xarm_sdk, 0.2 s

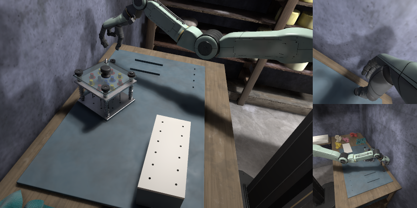R 876 -260 1008, 6 1 -100, 100 -7 5, 39, tips 19 27 149, 30 85 150, 8 85 150, -13 48 80. Base. Camera 547 664 1493, 5 -75 -66, -98 -17 12
arm.set_servo_cartesian([876.0, -259.6, 1008.2, 176.9, -0.5, 86.3])
arm.set_gripper_position(284)
arm.move_thumb(19.5, 27.4, 148.9)
arm.move_index(30.4, 85.3, 149.5)
arm.move_middle(7.8, 84.7, 149.9)
arm.move_ring(-13.3, 48.3, 79.7)
base.move(0.0, 0.0, 0.0)

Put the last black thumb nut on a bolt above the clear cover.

arm.set_servo_cartesian([883.1, -283.3, 983.9, 176.3, 0.0, 81.0])
arm.set_gripper_position(287)
arm.move_thumb(19.3, 27.5, 148.9)
arm.move_middle(7.7, 85.1, 149.9)
arm.move_ring(-13.3, 48.2, 79.1)
